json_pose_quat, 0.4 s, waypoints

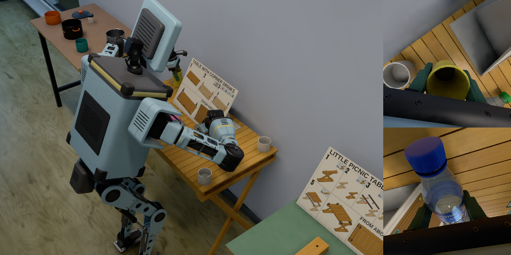R 428 -93 803, 5 45 -89, -100 7 -2, 56. L 601 393 855, 20 -23 -95, -75 -67 0, 56. Base. Camera -630 -1434 2251, 45 63 -63, 81 -59 -1
{"right": {"position": [0.428, -0.093, 0.803], "rotation": [0.179, -0.664, 0.710, 0.150], "gripper": 0.056}, "left": {"position": [0.601, 0.393, 0.855], "rotation": [0.062, 0.902, -0.404, 0.139], "gripper": 0.056}, "base": [0.000, 0.000, 0.000]}

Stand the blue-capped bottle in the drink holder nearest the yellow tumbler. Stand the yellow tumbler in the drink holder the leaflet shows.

{"right": {"position": [0.431, -0.141, 0.850], "rotation": [0.151, -0.712, 0.679, 0.094], "gripper": 0.046}, "left": {"position": [0.531, 0.359, 0.910], "rotation": [0.073, 0.881, -0.446, 0.138], "gripper": 0.046}}
